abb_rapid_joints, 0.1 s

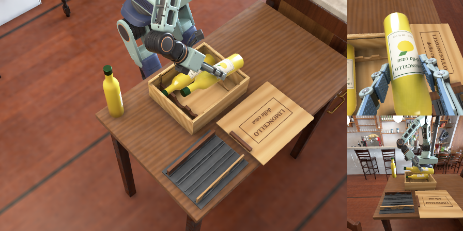R joints 27 35 -24 100 54 77 7, 471 -185 206, 30 60 -74, 93 -1 38, 55. Torso joints 367. Base. Camera 997 -876 1287, -39 37 -85, 68 73 1
MoveAbsJ [27.0,34.8,-23.5,100.4,53.7,77.3,6.8], vmax, fine, tool0;
g_MoveTo 54.8;
Set_torso [367.3];
Set_base [0.0,0.0,0.0];

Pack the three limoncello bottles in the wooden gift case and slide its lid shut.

MoveAbsJ [30.3,40.1,-20.4,101.6,57.3,78.7,-0.4], vmax, fine, tool0;
g_MoveTo 45.2;
Set_base [0.0,-0.1,0.0];
